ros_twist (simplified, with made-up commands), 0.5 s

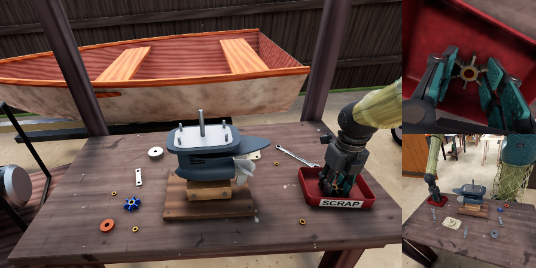R 754 -588 26, 0 0 -100, 23 -97 0, 41. Base. Camera 236 -331 553, 80 20 -56, 20 -98 -7

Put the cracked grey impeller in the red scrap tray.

twist: {linear: {x: 0.002, y: -0.001, z: -0.004}, angular: {x: 0.00, y: 0.00, z: 0.00}}
gripper: {position: 0.054}
cmd_vel: {linear: {x: 0.000, y: 0.000}, angular: {z: 0.000}}
